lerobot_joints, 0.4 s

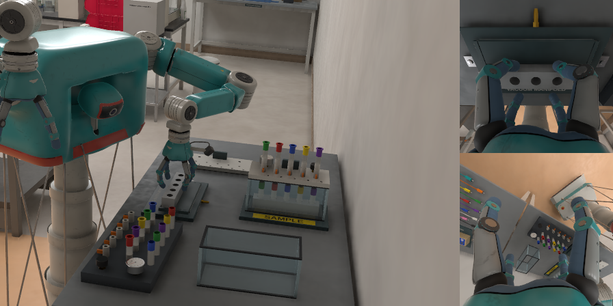R joints 89 108 -63 115 -63 104 115, 318 -446 1172, 0 0 -100, -13 99 0, 126, tips 0 -73 123, 72 0 123, 0 72 123, -72 0 123. L joints 65 39 -75 127 -109 91 77, 292 111 879, -2 0 -100, 92 -39 -2, 71, tips 0 42 123, 42 0 123, 0 -42 123, -42 0 123. Torso joints 462. Base. Camera 1132 -1160 1555, -44 83 -36, 87 49 8
{"right_j1.pos": 89.4, "right_j2.pos": 107.6, "right_j3.pos": -63.2, "right_j4.pos": 115.1, "right_j5.pos": -63.1, "right_j6.pos": 104.2, "right_j7.pos": 114.8, "right_grip.pos": 100, "right_thumb_x.pos": 0.0, "right_thumb_y.pos": -72.6, "right_thumb_z.pos": 123.2, "right_index_x.pos": 72.4, "right_index_y.pos": 0.0, "right_index_z.pos": 123.3, "right_middle_x.pos": 0.0, "right_middle_y.pos": 72.4, "right_middle_z.pos": 123.3, "right_ring_x.pos": -72.4, "right_ring_y.pos": 0.0, "right_ring_z.pos": 123.3, "left_j1.pos": 65.2, "left_j2.pos": 38.9, "left_j3.pos": -75.0, "left_j4.pos": 127.4, "left_j5.pos": -108.8, "left_j6.pos": 90.9, "left_j7.pos": 76.8, "left_grip.pos": 56, "left_thumb_x.pos": 0.0, "left_thumb_y.pos": 41.8, "left_thumb_z.pos": 122.7, "left_index_x.pos": 41.9, "left_index_y.pos": 0.0, "left_index_z.pos": 122.7, "left_middle_x.pos": 0.0, "left_middle_y.pos": -42.3, "left_middle_z.pos": 122.7, "left_ring_x.pos": -41.8, "left_ring_y.pos": 0.0, "left_ring_z.pos": 122.9, "t1.pos": 462.3, "forward.pos": 0.0, "left.pos": 0.0, "turn_left.pos": 0.0}

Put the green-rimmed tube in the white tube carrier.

{"right_j1.pos": 89.4, "right_j2.pos": 107.6, "right_j3.pos": -63.2, "right_j4.pos": 115.1, "right_j5.pos": -63.1, "right_j6.pos": 104.2, "right_j7.pos": 114.8, "right_grip.pos": 100, "right_thumb_x.pos": 0.0, "right_thumb_y.pos": -72.5, "right_thumb_z.pos": 123.2, "right_index_x.pos": 72.3, "right_index_y.pos": 0.0, "right_index_z.pos": 123.3, "right_middle_x.pos": 0.0, "right_middle_y.pos": 72.3, "right_middle_z.pos": 123.3, "right_ring_x.pos": -72.3, "right_ring_y.pos": 0.0, "right_ring_z.pos": 123.3, "left_j1.pos": 67.0, "left_j2.pos": 39.3, "left_j3.pos": -72.8, "left_j4.pos": 128.6, "left_j5.pos": -105.6, "left_j6.pos": 92.4, "left_j7.pos": 77.8, "left_grip.pos": 56, "left_thumb_x.pos": 0.0, "left_thumb_y.pos": 42.8, "left_thumb_z.pos": 122.7, "left_index_x.pos": 42.3, "left_index_y.pos": 0.0, "left_index_z.pos": 122.7, "left_middle_x.pos": 0.0, "left_middle_y.pos": -42.4, "left_middle_z.pos": 122.6, "left_ring_x.pos": -42.3, "left_ring_y.pos": 0.0, "left_ring_z.pos": 122.9, "t1.pos": 462.3, "forward.pos": 0.0, "left.pos": 0.0, "turn_left.pos": 0.0}
